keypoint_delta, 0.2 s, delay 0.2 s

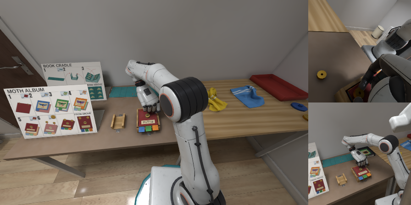R -13 536 466, 1 100 2, 60 1 -80, 7, tips 24 46 154, 25 87 156, 9 61 91, -14 59 81, -31 59 73. Base. Camera 594, 0 70 71, 100 0 0

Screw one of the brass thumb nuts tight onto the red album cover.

R501501503512500499482500498t500500499i500499500m500501500r499501499l500500500 B500500500
